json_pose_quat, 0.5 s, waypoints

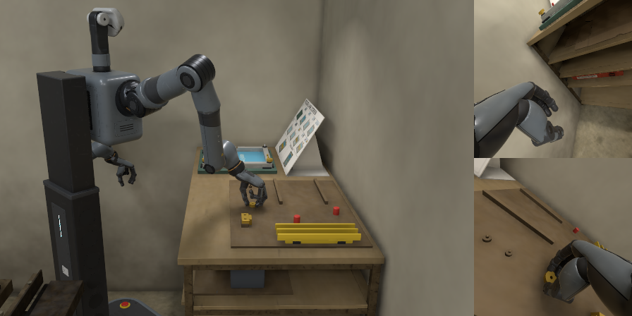R 329 -499 908, 1 0 -100, 67 -74 0, 20, tips 17 27 123, 25 64 125, 6 63 124, -13 40 66. L 290 262 788, 1 0 -100, -100 0 -1, 30, tips 17 -24 124, 26 -70 125, 6 -70 125, -13 -41 66. Base. Camera -865 -1546 1597, 69 65 -31, 69 -72 1
{"right": {"position": [0.329, -0.499, 0.908], "rotation": [0.000, 0.933, 0.359, 0.003], "gripper": 0.020, "thumb": [0.017, 0.027, 0.123], "index": [0.025, 0.064, 0.125], "middle": [0.006, 0.063, 0.124], "ring": [-0.013, 0.040, 0.066]}, "left": {"position": [0.290, 0.262, 0.788], "rotation": [0.002, -0.707, 0.707, -0.002], "gripper": 0.030, "thumb": [0.017, -0.024, 0.124], "index": [0.026, -0.070, 0.125], "middle": [0.006, -0.070, 0.125], "ring": [-0.013, -0.041, 0.066]}, "base": [0.000, 0.000, 0.000]}

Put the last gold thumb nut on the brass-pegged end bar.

{"right": {"position": [0.329, -0.499, 0.924], "rotation": [-0.001, 0.933, 0.359, -0.001], "gripper": 0.005, "thumb": [0.018, 0.039, 0.120], "index": [0.025, 0.058, 0.123], "middle": [0.006, 0.056, 0.122], "ring": [-0.013, 0.040, 0.060]}, "left": {"position": [0.290, 0.262, 0.787], "index": [0.025, -0.069, 0.125], "middle": [0.006, -0.070, 0.124]}}
